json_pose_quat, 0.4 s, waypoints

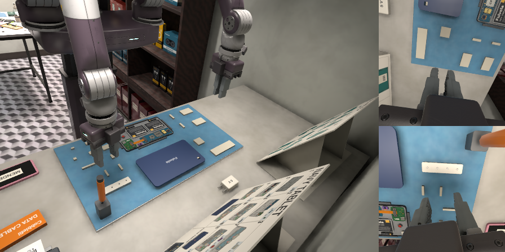R 490 -194 105, 0 1 -100, 23 -97 -1, 40. L 514 201 216, 0 0 -100, -100 1 0, 14. Base. Camera 932 -361 578, -55 58 -60, 64 75 14
{"right": {"position": [0.490, -0.194, 0.105], "rotation": [0.003, -0.993, -0.117, 0.001], "gripper": 0.040}, "left": {"position": [0.514, 0.201, 0.216], "rotation": [0.001, -0.703, 0.711, 0.000], "gripper": 0.014}, "base": [0.000, 0.000, 0.000]}

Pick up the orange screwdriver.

{"right": {"position": [0.543, -0.269, 0.102], "rotation": [-0.003, -0.982, -0.190, -0.001]}, "left": {"position": [0.514, 0.201, 0.217]}}
